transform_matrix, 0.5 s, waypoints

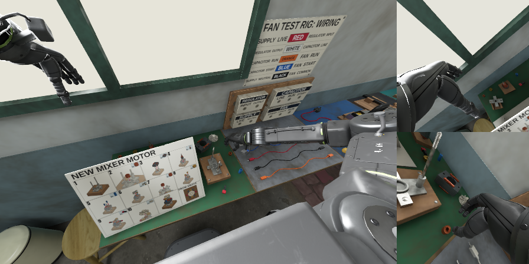R 471 -319 868, 6 2 -100, 91 41 7, 32, tips 13 17 104, 20 62 105, 5 61 105, -8 33 56, -18 33 50. L 498 177 1287, 0 0 -100, -100 0 0, 81, tips 13 10 103, 18 -89 104, 3 -90 105, -11 -90 102, -24 -88 86. Base. Camera 127 -25 1460, 63 -20 -75, -31 -95 0
right matrix: -0.411 0.909 0.064 0.471 0.912 0.410 0.025 -0.319 -0.004 0.068 -0.998 0.868; gripper: 0.032; thumb: 0.013 0.017 0.104; index: 0.020 0.062 0.105; middle: 0.005 0.061 0.105; ring: -0.008 0.033 0.056; little: -0.018 0.033 0.050
left matrix: 0.001 -1.000 -0.002 0.498 -1.000 -0.001 0.001 0.177 -0.001 0.002 -1.000 1.287; gripper: 0.081; thumb: 0.013 0.010 0.103; index: 0.018 -0.089 0.104; middle: 0.003 -0.090 0.105; ring: -0.011 -0.090 0.102; little: -0.024 -0.088 0.086
base: 0.000 0.000 0.000

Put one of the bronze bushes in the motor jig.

right matrix: -0.447 0.893 0.045 0.463 0.894 0.447 0.027 -0.324 0.004 0.052 -0.999 0.829; thumb: 0.013 0.018 0.104; index: 0.020 0.061 0.106; middle: 0.005 0.060 0.105; ring: -0.008 0.034 0.055; little: -0.018 0.033 0.051
left matrix: 0.001 -1.000 -0.001 0.499 -1.000 -0.001 0.001 0.177 -0.001 0.001 -1.000 1.287
